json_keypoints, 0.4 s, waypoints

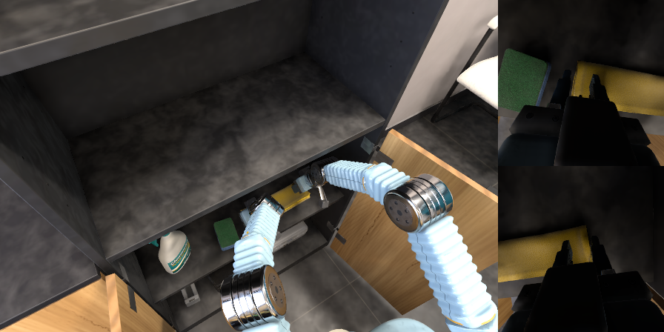R 690 -226 473, 40 0 -92, 0 -100 0, 35. L 687 -5 473, 47 1 -88, 1 -100 0, 35. Camera 242 250 1437, 52 -30 -80, -51 -86 0
{"right": {"points": [642.0, -225.7, 582.8, 690.0, -198.0, 472.9, 690.2, -253.1, 472.9]}, "left": {"points": [630.9, -5.9, 578.9, 687.6, -32.7, 473.0, 687.2, 22.1, 473.1]}}

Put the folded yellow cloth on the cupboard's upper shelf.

{"right": {"points": [614.6, -228.8, 621.9, 662.4, -188.5, 511.9, 662.7, -268.6, 511.8]}, "left": {"points": [602.6, -2.0, 617.8, 660.0, -41.8, 512.4, 659.3, 38.0, 512.1]}}
